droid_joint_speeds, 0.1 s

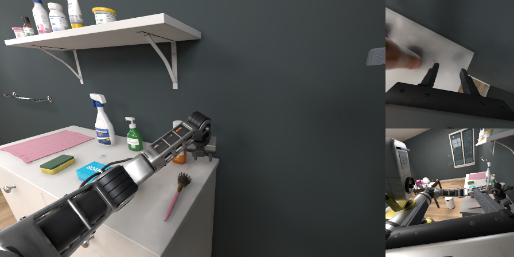R joints 76 30 -18 90 -46 88 -27, 377 -102 1296, -29 95 -12, 96 29 0, 110. L joints 68 23 -43 64 -145 88 36, 665 249 938, 47 11 -88, 24 -97 1, 51. Torso joints 366. Camera 124 40 1279, 85 40 -34, 43 -90 0

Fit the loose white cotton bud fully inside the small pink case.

[0.02, -0.01, 0.00, -0.02, 0.00, 0.01, 0.00, 0.00, -0.26, 0.44, -0.07, 0.84, 0.01, 0.23, 0.63, 0.54, -0.007]
